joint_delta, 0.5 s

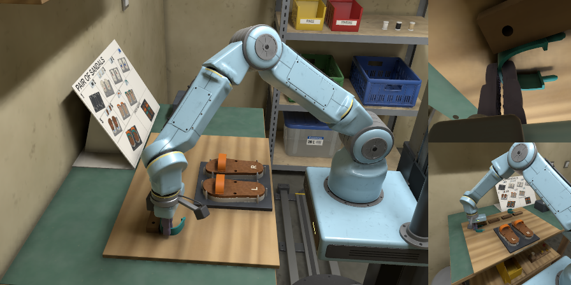R joints -8 47 31 92 -45 57 45, 558 257 33, 0 0 -100, -16 -99 0, 4. Torso joints 509. Camera 412 987 718, 5 -86 -52, -100 -6 2

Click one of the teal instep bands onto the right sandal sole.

R507460523538503508518496 T499
